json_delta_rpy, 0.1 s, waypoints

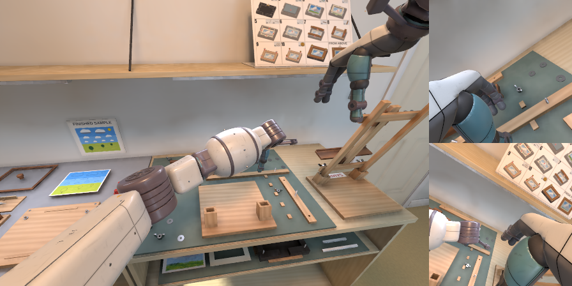R 640 -307 1310, 0 0 -100, 100 0 0, 119, tips 21 -14 152, 30 130 154, 6 130 155. L 887 -207 935, -1 1 -100, -99 -12 1, 44, tips 22 -25 153, 34 -90 154, 9 -90 155. Base. Head 0 30. Camera 218 -1 1442, 87 0 -50, 0 -100 0

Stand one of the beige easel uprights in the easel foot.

{"right": {"position": {"x": -1.2, "y": 0.5, "z": 1.0}, "rotation": {"roll": -0.1, "pitch": 0.0, "yaw": 0.0}}, "left": {"position": {"x": 4.3, "y": -5.0, "z": -13.5}, "rotation": {"roll": -0.6, "pitch": -0.4, "yaw": 0.4}, "thumb": {"thumb_x": 0.1, "thumb_y": 0.0, "thumb_z": 0.0}, "index": {"index_x": 0.0, "index_y": -0.2, "index_z": -0.1}, "middle": {"middle_x": 0.1, "middle_y": 0.6, "middle_z": -0.9}}, "head": {"pan": -0.4, "tilt": 0.3}}
